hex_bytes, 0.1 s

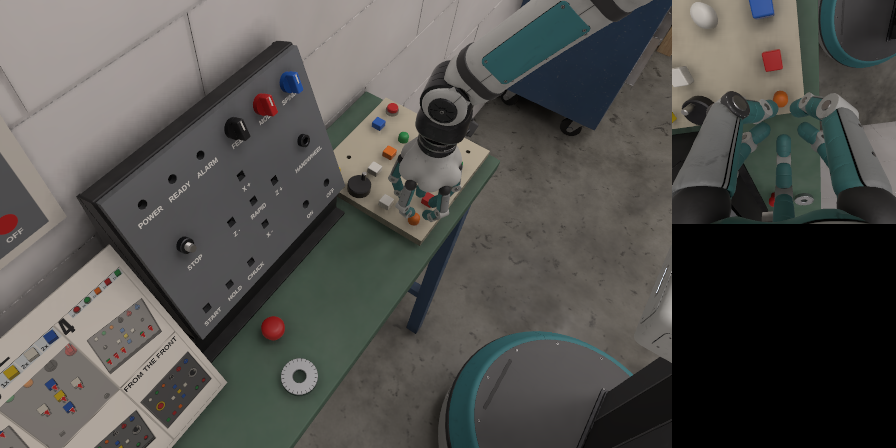R 175 764 567, 0 100 0, -16 0 -99, 32, tips 0 -24 146, 23 -7 146, 14 19 146, -14 19 146, -23 -7 147. Base. Camera 831, 3 83 56, 100 -4 0

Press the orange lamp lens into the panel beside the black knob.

8007F68187FA8067FFCC2800800800800800800800800800800800800800800800800800800
